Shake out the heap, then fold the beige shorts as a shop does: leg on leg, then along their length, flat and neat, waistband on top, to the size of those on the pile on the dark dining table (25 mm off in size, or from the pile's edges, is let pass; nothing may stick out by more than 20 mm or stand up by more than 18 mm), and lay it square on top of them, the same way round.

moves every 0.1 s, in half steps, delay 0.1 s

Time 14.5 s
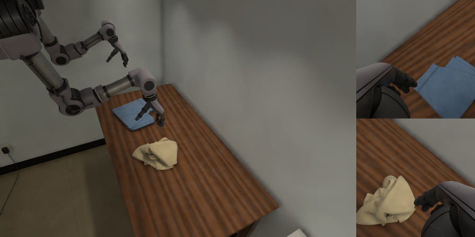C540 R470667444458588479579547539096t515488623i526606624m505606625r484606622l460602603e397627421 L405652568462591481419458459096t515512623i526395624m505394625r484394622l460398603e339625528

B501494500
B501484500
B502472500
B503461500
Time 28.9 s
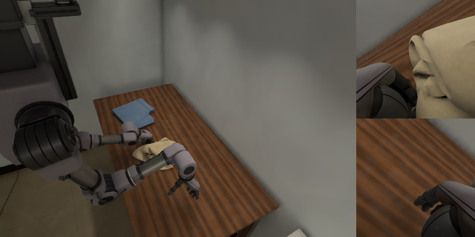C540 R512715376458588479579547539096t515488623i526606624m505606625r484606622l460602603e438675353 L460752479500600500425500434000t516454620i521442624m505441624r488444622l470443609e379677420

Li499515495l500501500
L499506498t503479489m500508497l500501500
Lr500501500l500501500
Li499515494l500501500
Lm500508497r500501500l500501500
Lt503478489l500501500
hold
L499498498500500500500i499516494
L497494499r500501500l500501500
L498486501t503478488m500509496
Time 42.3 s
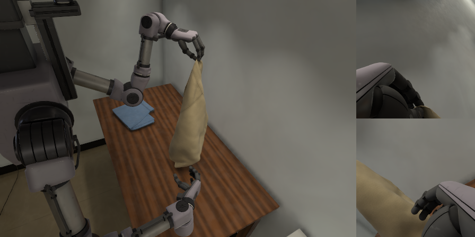C540 R514695387456515588589500545063t515508625i524586626m505585625r486586622l465582611e443670298 L523590454549585479422553534000t517453621i521442625m505443624r489448622l471447609e454631446

hold
hold
hold
hold
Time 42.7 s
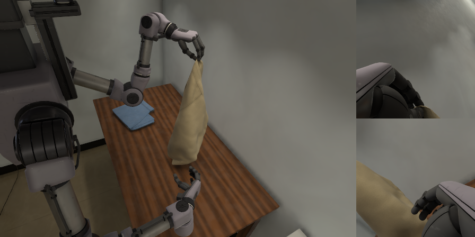C540 R514695387456515588589500545063t515508625i524586626m505585625r486586622l465582611e443670298 L523590454549585479422553534000t517453621i521442625m505443624r489448622l471447609e454631446

hold
hold
hold
hold
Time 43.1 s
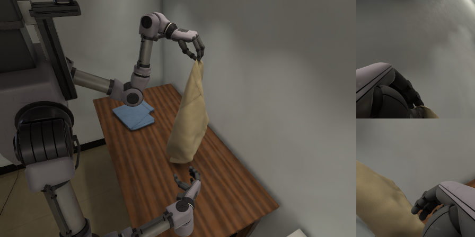C540 R514695387456515588589500545063t515508625i524586626m505585625r486586622l465582611e443670298 L523590454549585479422553534000t517453621i521442625m505443624r489448622l471447609e454631446

hold
hold
hold
hold
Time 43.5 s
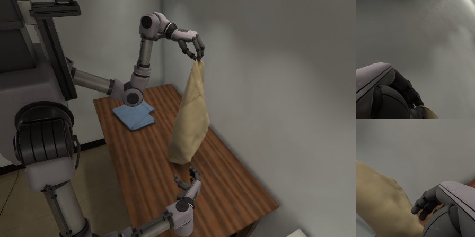C540 R514695387456515588589500545063t515508625i524586626m505585625r486586622l465582611e443670298 L523590454549585479422553534000t517453621i521442625m505443625r489448622l471447609e454631446

hold
hold
hold
R501500502 L497498499500504500500
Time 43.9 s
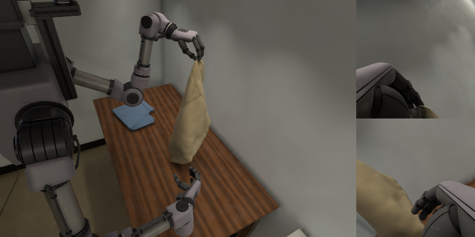C540 R514695387456515588589500545063t515508625i524586626m505585625r486586622l465582611e443670298 L523590454549585479422553534000t517453621i521442625m505443625r489448622l471447609e454631446

R501498502501498502500 L492498495501508497500
R504498502501494502500 L488498493500512496500
R504498502503492501500 L485498491498516497500
R507496503503490501500 L479496490498520497500
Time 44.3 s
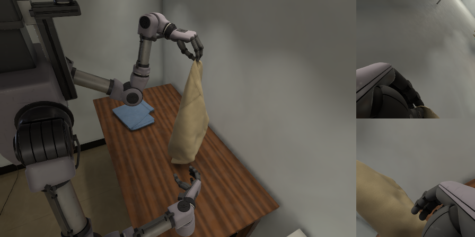C540 R515695387453514587588501547063t515508625i524586626m505585625r486586622l465582611e444670299 L521590452549584475426555539000t517453621i521442625m505443624r489448622l471447609e453632448

R505496504501490502500 L475496487497522495500
R506496501501490502500 L474498486497524495500
R506496501501490502500 L474498488497524495500
R507496503501488502500 L474496488497524495500
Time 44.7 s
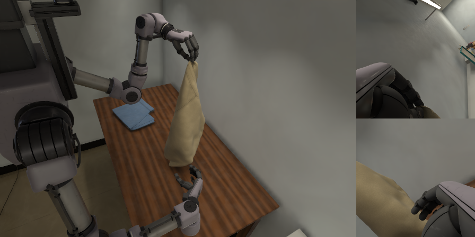C540 R515694387447512584585501553063t515508625i524586626m505585625r486586622l465582611e448670301 L515589449547582466435558550000t517453621i521442625m505444624r489448622l471447609e450634454

R505496504501488502500 L475496487497524495500
R505496504501490502500 L475498487496524493500
R504496502501490502500 L474500488496524493500
R505496504501488502500 L474498488497524495500
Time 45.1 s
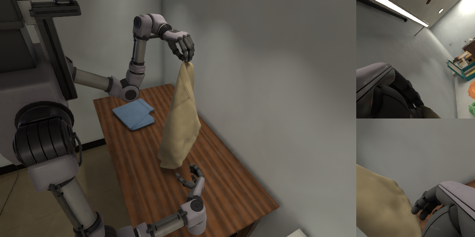C540 R516693388440511579580502560063t515508625i524586626m505585625r486586622l465582611e453669303 L510589446543579457447561559000t517453621i521442625m505443625r489448622l471447609e446636461

R507496503501488502500 L474498488497524495500
R507496503501490502500 L474498488497524495500
R504498502501490502500 L474500488497524495500
R505496504501488502500 L474500488498524494500
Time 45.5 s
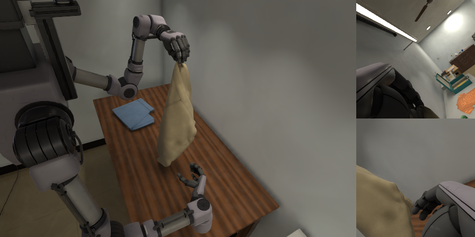C540 R517692389433509573574502567063t515508625i524586626m505585625r486586622l465582611e458669308 L503588442537576447463565567000t517453621i521442625m505444625r489448622l471447609e442637468

R507496503501488502500 L472500489497522492500
R507496503501490502500 L471498488497524492500
R504498502501490502500 L472500489497524492500
R505498504501488502500 L472500489498524494500
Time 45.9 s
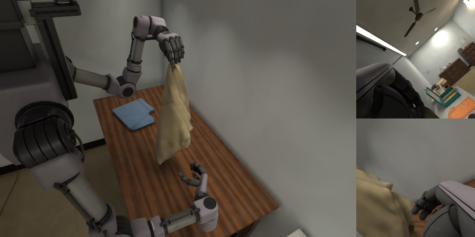C540 R518692389427507568568502573063t515508625i524586626m505585625r486586622l465582611e463668311 L496589440532573440479567571000t517453621i521442625m505444624r489448622l471447609e439638471

R505496504501488502500 L472500489498522494500
R505496504501488502500 L471498488497524492500
R504496502501490502500 L472498489497524492500
R507496503503490501500 L473498491498520494500
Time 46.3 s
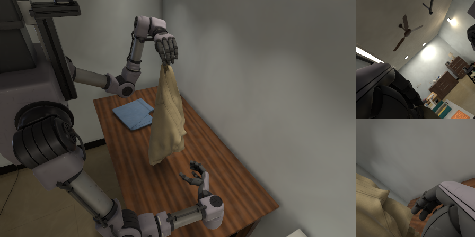C540 R519691389421506562562502579063t515508625i524586626m505585625r486586622l465582611e468667316 L490589437525571434495569572000t517453621i521442625m505444624r489448622l471447609e438638473

R504498502501492502500 L477500493498518497500
R504498502501494502500 L482500495498514497500
R501500502501496502500 L488500496499510498500
R501498502 L493498497
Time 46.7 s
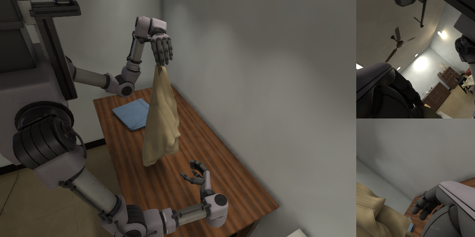C540 R519690390418504558558502582063t515508625i524586626m505585625r486586622l465582611e471666318 L485589435520570431504570572000t517453621i521442625m505444624r489448622l471447609e437638474

hold
hold
hold
hold
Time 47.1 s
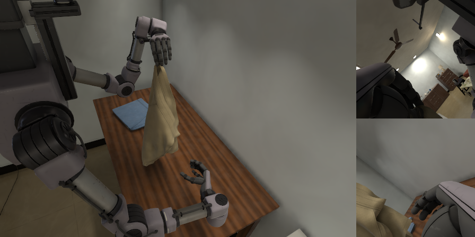C540 R519690390418504558558502582063t515508625i524586626m505585625r486586622l465582611e471666318 L485589435520570431504569572000t517453621i521442625m505444624r489448622l471447609e437638474

hold
hold
hold
hold
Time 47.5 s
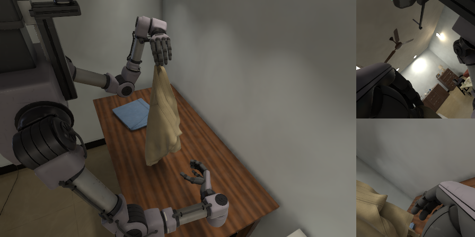C540 R519690390418504558558502582063t515508625i524586626m505585625r486586622l465582611e471666318 L485588435520570431504570572000t517453621i521442625m505444624r489448622l471447609e437638474

hold
hold
hold
hold
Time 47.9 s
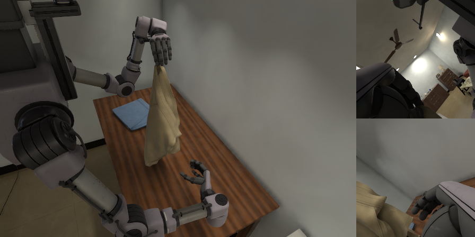C540 R519690390418504558558502582063t515508625i524586626m505585625r486586622l465582611e471666318 L485588435520570431504570572000t517453621i521442625m505444624r489448622l471447609e437638474

hold
hold
hold
hold
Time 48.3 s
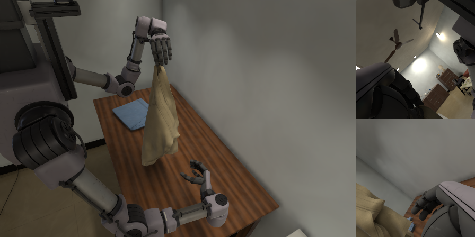C540 R519690390418504558558502582063t515508625i524586626m505585625r486586622l465582611e471666318 L485589435520570431504570572000t517453621i521442625m505444624r489448622l471447609e437638474

hold
hold
hold
hold
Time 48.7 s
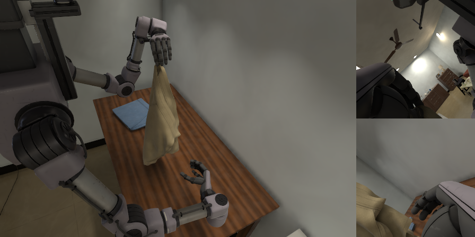C540 R519690390418504558558502582063t515508625i524586626m505585625r486586622l465582611e471666318 L485589435520570431504570572000t517453621i521442625m505444624r489448622l471447609e437638474

hold
hold
hold
hold
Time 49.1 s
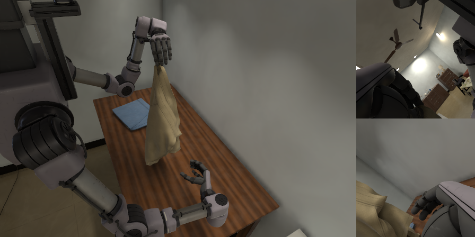C540 R519690390418504558558502582063t515508625i524586626m505585625r486586622l465582611e471666318 L485589435520570431504570572000t517453621i521442625m505444624r489448622l471447609e437638474

hold
hold
Ll500501500
hold
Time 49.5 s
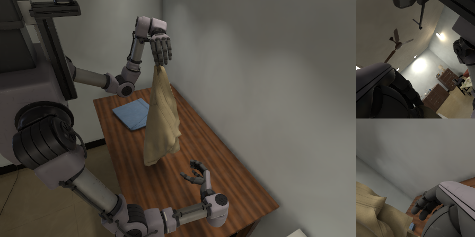C540 R519690390418504558558502582063t515508625i524586626m505585625r486586622l465582611e471666318 L485589435520570431504570572000t517453621i521442625m505444624r489448622l471447609e437638474

hold
hold
hold
hold
hold
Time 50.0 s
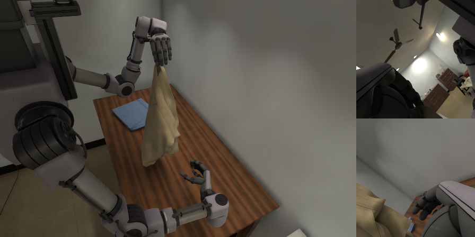C540 R519690390418504558558502582063t515508625i524586626m505585625r486586622l465582611e471666318 L485589435520570431504570572000t517453621i521442625m505444624r489448622l471447609e437638474

hold
hold
hold
hold
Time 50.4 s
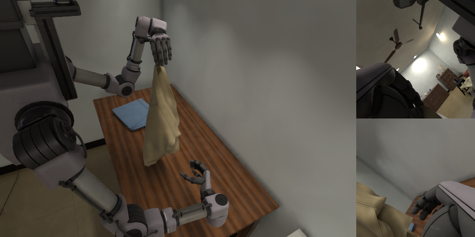C540 R519690390418504558558502582063t515508625i524586626m505585625r486586622l465582611e471666318 L485589435520570431504570572000t517453621i521442625m505444624r489448622l471447609e437638474

hold
hold
hold
R506494506499498498500t500501500m500499500r500499500l499505499
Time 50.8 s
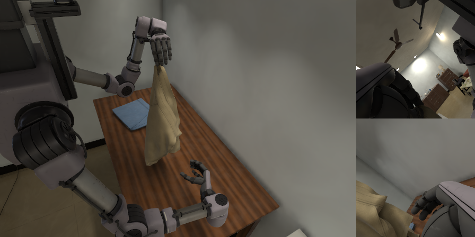C540 R519690390418504558558502582063t515508625i524586626m505585625r486586622l465582611e471666318 L485589435520570431504570572000t517453621i521442625m505444624r489448622l471447609e437638474

R510486512499496498500i500501500m500499500r500497500l500502498
R517476523500492496500t500507500i500497500m500498500l500500499
R520470528500490496500t500501500i500499500r500499500l499503499
R520468532500490496500t500501500i500500499r500499500l500501500
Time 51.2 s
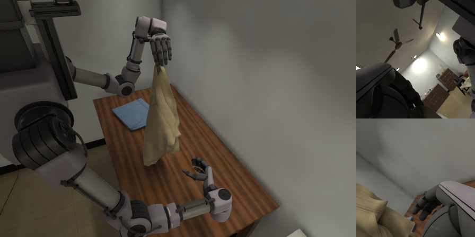C540 R522686394416506553554501584057t515512625i524584626m505584625r486583622l464584610e475663323 L485589435520570431504569572000t517453621i521442625m505444624r489448622l471447609e437638474

R517468534498490497500i500499500l500499500
R513470535498490497500l500499500
R510472534500490496500l500499500
R507474533500490496500
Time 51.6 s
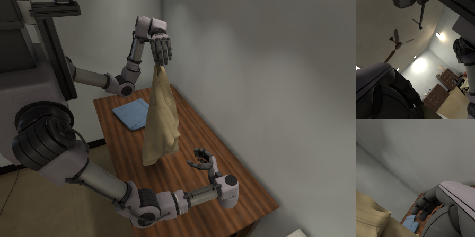C540 R525680400413509548548501588058t515511625i524583626m505583625r486583622l464584610e480661329 L485589435520570431504569572000t517453621i521442625m505444624r489448622l471447609e437638474

R505474535500490496500
R501474535500490496500
R498476534497490495500
R497478535497490495500
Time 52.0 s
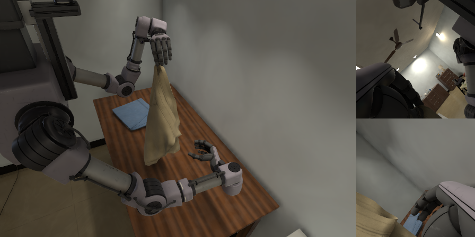C540 R525675407409512541541500591058t515511625i524583626m505583625r486583622l464584610e484657337 L485589435520570431504569572000t517453621i521442625m505444624r489448622l471447609e437638474

R495478537498490494500
R491480539498488494500
R489482538498488497500
R490486533498492497500
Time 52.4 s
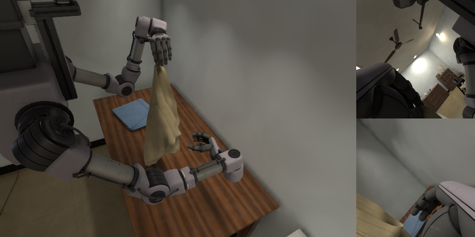C540 R524670415407516532533500595058t515511625i524583626m505583625r486583622l464584610e487653347 L485589435520570431504569572000t517453621i521442625m505444624r489448622l471447609e437638474

R492492524500494496500
R496496512
hold
hold
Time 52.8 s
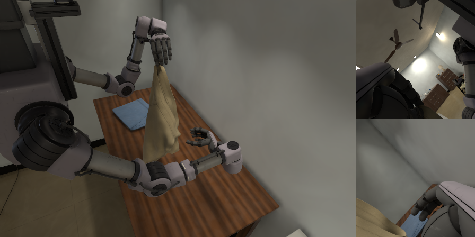C540 R522669419406518529530500595058t515511625i524583626m505583625r486583622l464584610e487652350 L485588435520570431504570572000t517453621i521442625m505444624r489448622l471447609e437638474

hold
hold
hold
hold
hold
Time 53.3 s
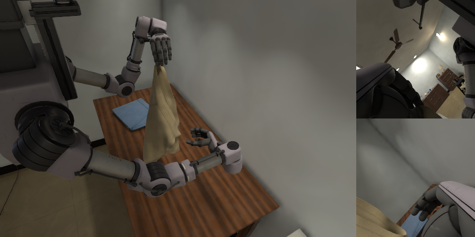C540 R522669419406518530530500595058t515511625i524583626m505583625r486583622l464584610e487652350 L485588435520570431504570572000t517453621i521442625m505444624r489448622l471447609e437638474

hold
hold
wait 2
R494500502t500498500i500501500m500501500r500502500l500501500
R488500503t500495500i500505500m500505500r500505500l499504500
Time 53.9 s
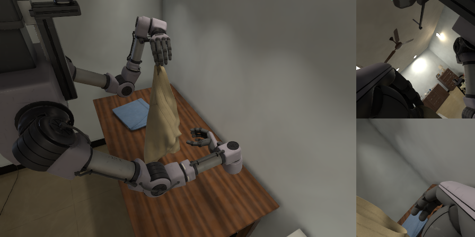C540 R522669419406518530530500595058t515511625i524583626m505583625r486583622l464584610e487652350 L485588435520570431504570572000t517453621i521442625m505444624r489448622l471447609e437638474

R482500505t500491500i501508500m500508500r499509500l499505499
R478500507m500507500
R475502506l499503499
R475502506
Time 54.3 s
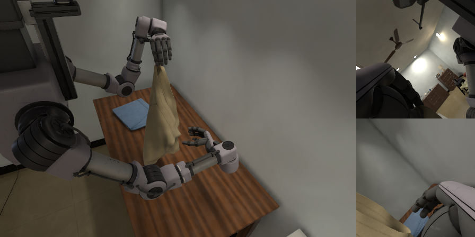C540 R518669420406518530530500595074t515502625i525591626m505591625r485592622l464587610e482657349 L485588435520570431504569572000t517453621i521442625m505444624r489448622l471447609e437638474

R475502506
R477502508
R475502506
R477502505
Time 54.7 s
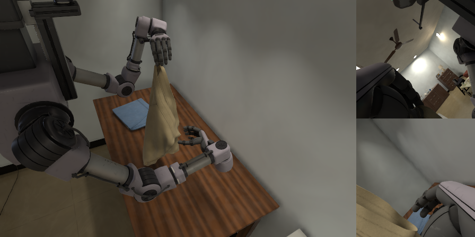C540 R513670421406518530530500595075t515502625i525591626m505591625r485592622l463591608e478660349 L485588435520570431504569572000t517453621i521442625m505444624r489448622l471447609e437638474

R477502505
R478502507
R481502507
R486502504
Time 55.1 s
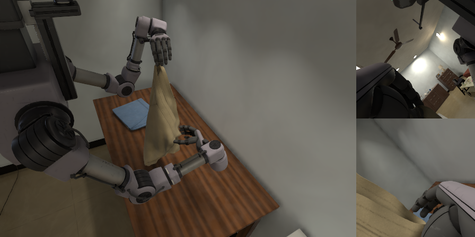C540 R508670423406518530530500595075t515502625i525591626m505591625r485592622l463591608e473663349 L485589435520570431504570572000t517453621i521442625m505444624r489448622l471447609e437638474

hold
R498500501
hold
hold
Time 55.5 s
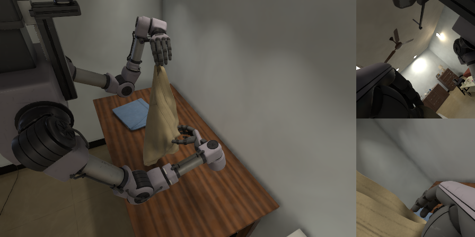C540 R507670423406518530530500595075t515502625i525591626m505591625r485592622l463591608e472664349 L485588435520570431504570572000t517453621i521442625m505444624r489448622l471447609e437638474

hold
hold
hold
hold
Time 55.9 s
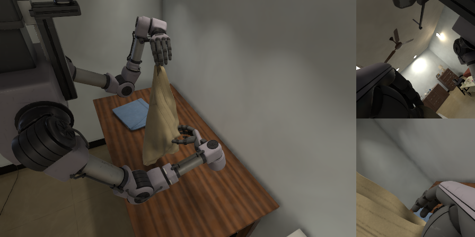C540 R507670423406518530530500595075t515502625i525591626m505591625r485592622l463591608e472664350 L485589435520570431504570572000t517453621i521442625m505444624r489448622l471447609e437638474

hold
hold
Rt500501500m500498500r500498500l500498501
Rt500504500i500496500m500495500r500495500l501495501
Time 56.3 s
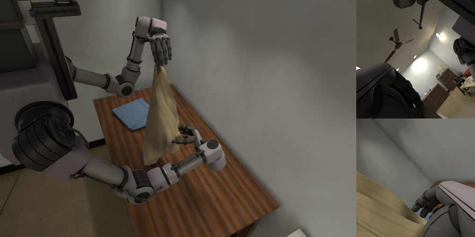C540 R507670423406518530530500595075t515502625i525591626m505591625r485592622l463591608e472664350 L485589435520570431504570572000t517453621i521442625m505444624r489448622l471447609e437638474

Rt500507500i499493500m500491500r501492500l502492501
Rt500510500i499490500m500490500r501490500l502491500
Rt500511500i499489500m500489500r501489500l502491500
Rt500510500i499489500m500489500r501489500l502491500
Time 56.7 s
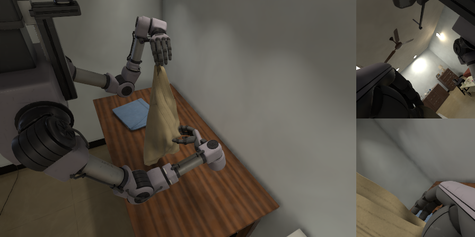C540 R507670423406518530530500595058t515510625i524583626m505582625r486582622l465581609e472664350 L485589435520570431504570572000t517453621i521442625m505444624r489448622l471447609e437638474

Rt500510500i499489500m500493500r501490500l501495500
Rt500509500i500495500m500495500r500495500l501496500
Rt500503500i500496500m500496500r500497500l501496500
Rt500503500
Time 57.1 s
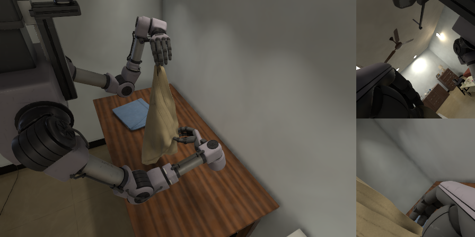C540 R507670423406518530530500595035t515522625i523572626m505571625r487572622l467573609e472664350 L485589435520570431504570572000t517453621i521442625m505444624r489448622l471447609e437638474

Rt501510497i499491498m500496499r500495500l501495500
Rt501521494i499487497m500494498r501492500l502493500
Rt502524493i499485496m500493498l501493500
Rt502524491i499486496m500492498r500495500l501495500 Li499518492
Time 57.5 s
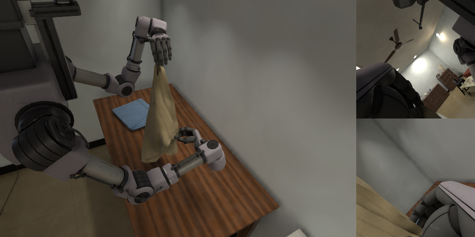C540 R507670423406518530530500595013t516535621i522561624m505566624r488566622l468567610e472664350 L485589435520570431504570572000t517453621i521442625m505444624r489448622l471447609e437638474

Rt502517493i499489496m500493498r500496500l501496500
Rt502514494i499489497m500494499r500495500l501496500
Rt502514494i499488496m500495499r500495500l501496500
Rt502514494i499487496m500495500r500496500l501496500
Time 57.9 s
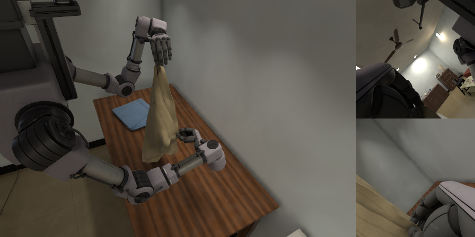C540 R507670423406518530530500595000t516545619i521557624m505558623r488559622l469560610e472664350 L485589435520570431504570572000t517453621i521442625m505444624r489448622l471447609e437638474

Rt502516493i499485495m500494499r500496500l501496500
Rt502517492i499484494r500496500l501496500
Rt503518492i499484494m500494498l501497500
Rt503518491i499483493m500493498r500497500l501497500
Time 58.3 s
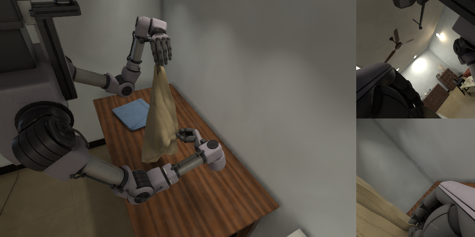C540 R507670423406518530530500595000t515546620i521556625m505557623r489554622l470556610e472664350 L485589435520570431504570572000t517453621i521443625m505444624r489448622l471447609e437638474

Rt503519491
Ri498482493r500498500l500498500
Rm500493497r500498500l500498500 Lt503477488
Rt503520490i498481492m500492497
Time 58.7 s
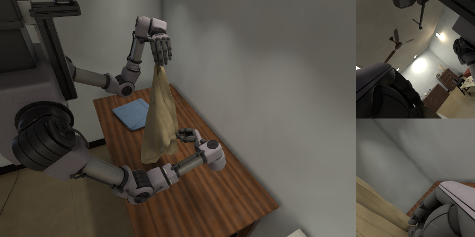C540 R507670423406518530530500595000t515546620i521556625m505556624r489552622l471553610e472664350 L485589435520570431504570572000t517454621i521443625m505444624r489448622l471447609e437638474

Ri498481492r500498500l500498500
Rt504521489
Ri498480492m500492497 Lr500501500
Rt504522489r500499500
